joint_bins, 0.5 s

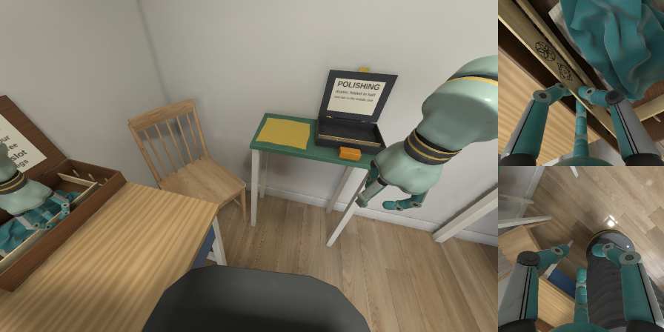R joints 113 55 -91 131 -115 113 40, 389 -233 226, 17 0 -98, -98 0 -17, 40, tips 0 -28 147, 24 14 147, -24 14 147. L joints 96 92 -103 93 -125 100 43, 340 621 61, 0 5 -100, 29 95 5, 11, tips 0 4 144, 12 -12 148, -17 -9 147. Torso joints 311. Base. Camera 107 11 551, 73 8 -68, 11 -99 0

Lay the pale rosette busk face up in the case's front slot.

128 128 128 128 128 128 128 74 128 128 128 128 128 128 128 128 128 126 130 128 143 111 127 144 0 128 128 128 128 128 128 128 128 128 128 128 128 128
